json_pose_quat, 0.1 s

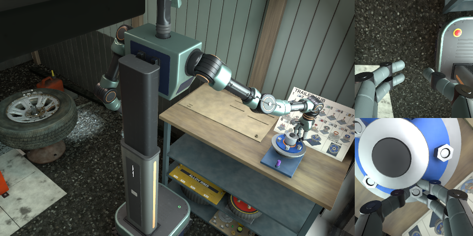R 498 -629 976, 0 1 -100, 73 69 1, 5, tips 0 -11 145, 12 13 146, -12 10 146. L 104 329 660, -2 12 -99, -8 -99 -12, 30, tips 0 24 145, 12 -23 147, -12 -23 147. Base. Camera -906 -781 2028, 64 45 -62, 61 -79 6
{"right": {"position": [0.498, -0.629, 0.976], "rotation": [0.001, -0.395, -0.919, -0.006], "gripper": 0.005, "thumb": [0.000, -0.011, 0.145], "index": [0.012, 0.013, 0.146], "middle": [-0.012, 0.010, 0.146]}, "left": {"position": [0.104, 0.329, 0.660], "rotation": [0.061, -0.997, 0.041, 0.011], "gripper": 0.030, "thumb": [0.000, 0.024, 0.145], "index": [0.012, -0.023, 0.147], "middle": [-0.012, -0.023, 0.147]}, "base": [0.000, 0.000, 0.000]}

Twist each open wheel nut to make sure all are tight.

{"right": {"rotation": [0.001, -0.443, -0.897, 0.000], "gripper": 0.000, "thumb": [0.000, 0.007, 0.136], "index": [0.012, -0.003, 0.140], "middle": [-0.012, -0.003, 0.140]}, "left": {"rotation": [0.060, -0.997, 0.041, 0.011], "thumb": [0.000, 0.024, 0.146]}}
